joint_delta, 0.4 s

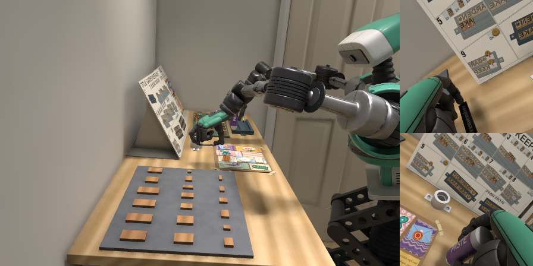R joints 113 51 -91 105 -103 63 -139, 585 -121 112, -2 6 -100, 94 33 0, 24, tips 15 25 125, 24 65 126, 6 64 125, -10 43 56, -22 42 51. L joints 123 37 -111 103 65 -81 98, 593 147 63, 0 1 -100, -87 -49 -1, 29, tips 16 -16 107, 16 -77 108, 6 -44 71, -10 -40 63, -21 -39 57. Torso joints 159. Base. Camera 196 1193 440, 36 -89 -28, -92 -39 6

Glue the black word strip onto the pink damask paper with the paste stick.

R500500500500500500500485t501509498i499493498m500498499r500500500l500500500 L494541514544485591361497t500498499i500502499m500500501r500500500l500500501 B500500500
